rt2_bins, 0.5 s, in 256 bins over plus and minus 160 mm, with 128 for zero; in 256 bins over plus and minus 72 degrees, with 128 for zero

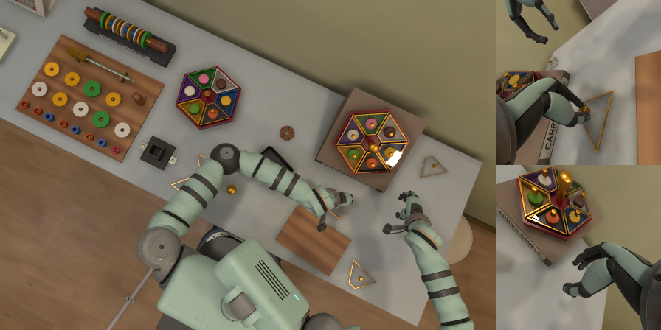R 531 -334 126, 0 0 -100, 99 10 0, 37, tips 13 15 104, 20 63 105, 5 64 105. L 470 -174 34, -1 0 -100, -64 77 1, 3, tips 12 -26 104, 14 -46 106, 5 -37 58. Base. Camera 256 75 1279, 15 5 -99, 46 -89 2

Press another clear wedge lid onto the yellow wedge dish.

0 128 128 128 128 128 128 140 128 128 128 128 128 128 128 128 128 129 128 143 128 128 128 255 127 127 128 128 128 128 128 128 125 128 128 128
